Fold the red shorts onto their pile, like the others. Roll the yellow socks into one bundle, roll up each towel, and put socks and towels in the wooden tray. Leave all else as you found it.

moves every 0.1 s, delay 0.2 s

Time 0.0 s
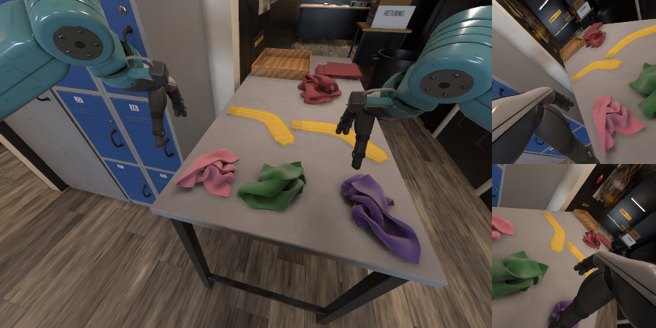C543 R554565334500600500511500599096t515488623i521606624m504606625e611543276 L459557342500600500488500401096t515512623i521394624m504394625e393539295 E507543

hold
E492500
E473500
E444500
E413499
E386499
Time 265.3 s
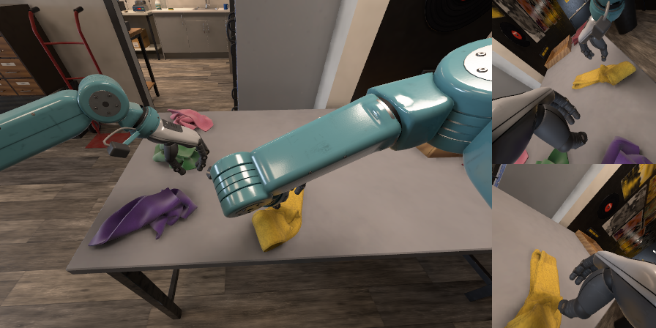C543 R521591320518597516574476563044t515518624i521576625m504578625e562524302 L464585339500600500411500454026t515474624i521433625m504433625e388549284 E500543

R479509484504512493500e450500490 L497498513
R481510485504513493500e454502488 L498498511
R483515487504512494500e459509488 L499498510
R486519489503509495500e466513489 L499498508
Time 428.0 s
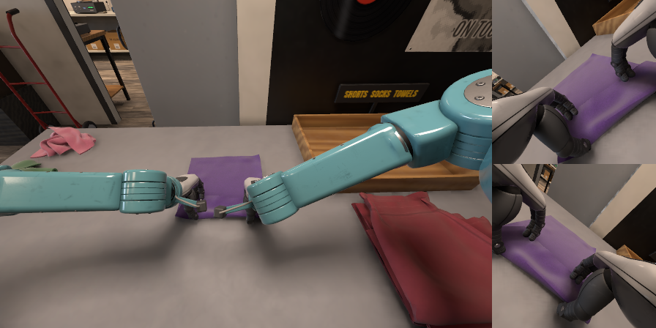C543 R501611326490599501500499600050t515514624i521579625m504579625e572530302 L466611329511599501500501400050t515486624i521421625m504421625e391550286 E500543

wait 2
Rm500501501
R500501500 Li500500499m500499500
R500502500 L500502500
L500503500
R500502500
R499503500m500502500
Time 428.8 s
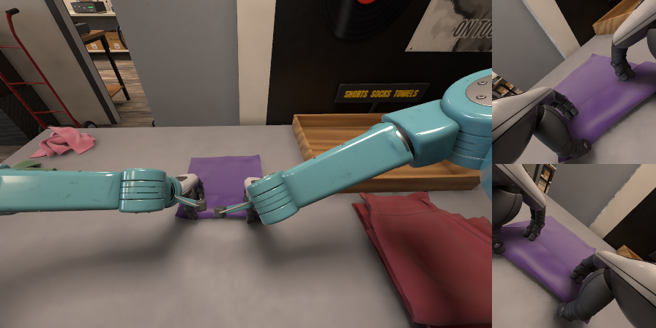C543 R501611326490599501500499600050t515514624i521579625m504579625e572530302 L466611329511599501500501400050t515486624i521421625m505421625e390550286 E500543

Lm499499501
R500502500
hold
Li500500501
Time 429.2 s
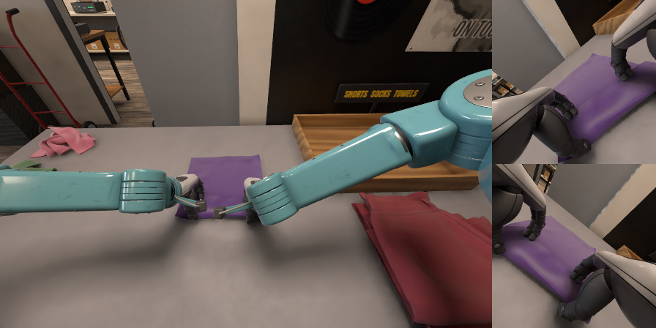C543 R501611326490599501500499600051t515514624i521579625m504579625e571531303 L466611329511599501500501400050t515486624i521421625m504421625e390550286 E500543

hold
Rt500502500i500499500m500500501 Lt500498500i500501500m500501500
Rt500505500i500495500m500496501 L500503500t500495500i500505500m500505500
Li500505500
Rt500505500i500495500m500495500 Lt500495500i500505500m500505500
Rt500504500i500495500m500495500 Li500506500m500505500
Rt500504500i500495500m500495500 Lt500497500i500506499
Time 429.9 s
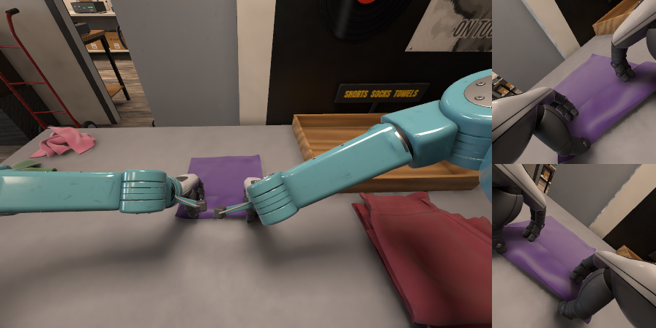C543 R501611326490599502500498600043t515518624i521576625m504577625e572531303 L466611329511599501500501400042t515482624i521425626m504425625e391551286 E500543

R500503499t500504500i500495500m500495500 L500503499t500497501i500506500m500504501
Rt500504500i500495500m500495500 Lt500497500i500505500m500504500
Rt500504500i500495500m500496500 Lt500496500i500505500m500504500
Rt500504500i500495500m500496501 L500504499t500495500i500506500m500504500
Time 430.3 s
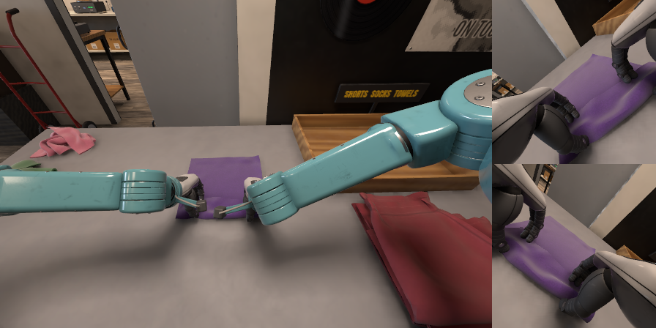C543 R501611326490599502500498600033t515523624i521570625m504571625e572531303 L466611329511599501500501400034t515479625i521430625m504429625e391551286 E500543

R500503499t500504500i500494500m500496501 Li500506500m500504501
Rt500504500i500494500m500496501 L500503499t500495500i500506500m500503501
Rt500505500i500494500m500495500 Lt500495500i500506500m500504501
Rt500505500i500494500m500495500 Lt500495500i500507500m500504501
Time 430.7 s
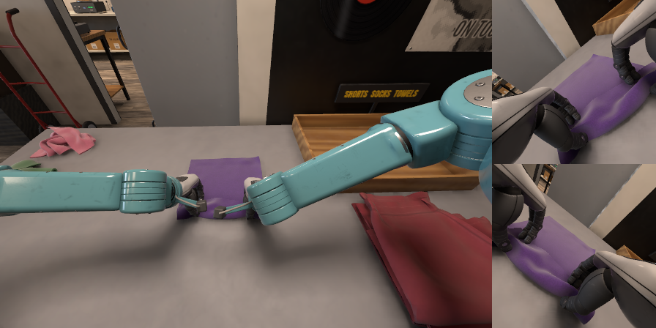C543 R501611326490599502500498600025t515526624i521566626m504566625e572531303 L466611329511599501500501400025t515475625i521435626m504434625e391551286 E500543

Rt500505500i500493499m500496500 Lt500495500i500507500m500504501
Rt500505500i500493500m500496501 Lt500494500i500508499m500505500
Rt499505500i500493500m500496501 Lt500494500i500509499m500505500
Rt499505500i500493500m500496501 Lt500493499i500509498m500505500
